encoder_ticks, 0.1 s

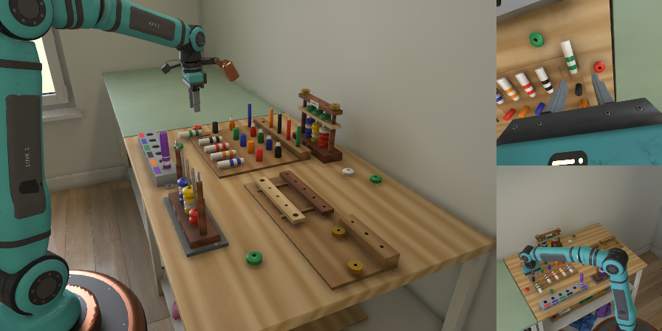R joints -26 8 99 0 72 38, 663 290 870, 0 -1 -100, 20 98 -1, 46. Base. Camera 135 -838 1258, 49 74 -45, 83 -56 -1
1754,2143,3180,2043,2872,2477,46,0,0,2048

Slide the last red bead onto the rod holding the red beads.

1728,2193,3157,2046,2841,2502,46,0,0,2048
